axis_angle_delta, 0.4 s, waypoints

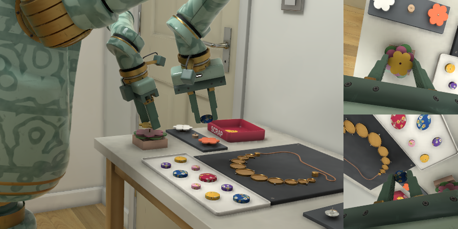R 440 -128 123, 31 9 -95, -86 46 -24, 27. L 396 74 65, 34 1 -94, 3 -100 0, 54. Base. Camera -142 -1110 386, 44 87 -23, 90 -44 4

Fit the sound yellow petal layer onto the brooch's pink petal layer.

right position: 0.0 0.0 0.0; gripper: 2.1
left position: 0.1 0.1 -0.6; gripper: 5.1
base: 0.0 0.0 0.0
